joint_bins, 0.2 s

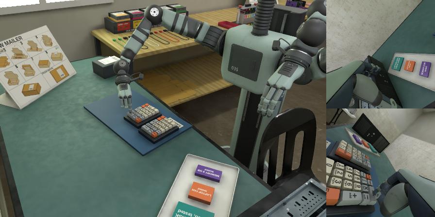R joints 126 47 7 91 -28 -30 -75, 535 -257 60, 11 32 -94, 55 77 32, 0, tips 18 37 68, 14 40 104, 5 37 62, -9 33 56. L joints 168 52 49 115 74 -19 -33, 440 280 309, 0 0 -100, -100 0 0, 81, tips 13 10 103, 18 -89 104, 3 -89 105, -11 -90 102. Torso joints 593. Base. Camera 1069 532 686, -57 -62 -55, -74 67 2

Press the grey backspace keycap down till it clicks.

126 128 128 127 127 128 127 0 128 128 128 128 128 128 128 128 128 128 128 128 128 128 128 128 128 128 128 255 128 128 128 128 128 128 128 128 128 128 128 128 128 128 128 128
